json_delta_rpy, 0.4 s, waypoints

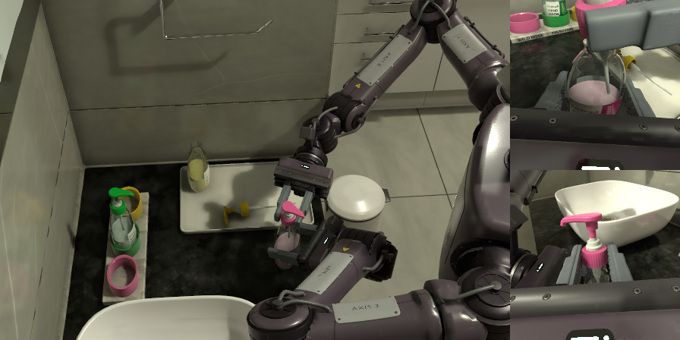R 432 23 988, 2 99 -17, 100 -2 0, 30. L 441 18 904, 92 -18 -34, -19 -98 0, 65. Base. Camera 225 827 2014, 22 -64 -73, -94 -33 0

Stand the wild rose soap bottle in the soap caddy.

{"right": {"position": {"x": -0.9, "y": -6.5, "z": -0.8}, "rotation": {"roll": 0.3, "pitch": 0.0, "yaw": 0.0}, "grip": 0.00}, "left": {"position": {"x": -0.1, "y": -0.1, "z": 0.7}, "rotation": {"roll": 0.3, "pitch": 0.0, "yaw": -0.1}, "grip": 0.50}, "base": {"forward": -0.2, "left": 0.0, "turn_left": 0.0}}
